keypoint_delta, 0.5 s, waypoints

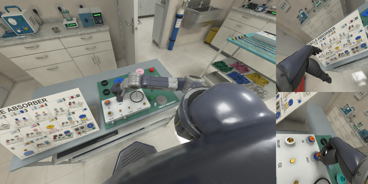R -136 533 351, -5 100 5, -91 -7 40, 0, tips 16 36 124, 17 56 125, 7 45 63, -10 43 55, -22 42 50. L -464 320 -12, 0 100 0, 50 0 -86, 96, tips 15 12 123, 21 -106 124, 4 -106 125, -13 -107 122, -28 -104 102. Base. Head -30 54. Camera 629, 0 81 59, 100 0 0

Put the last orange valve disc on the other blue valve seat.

R500504500t502511497i502490496m500500501r500500500l500500500 L500500500 B500500500
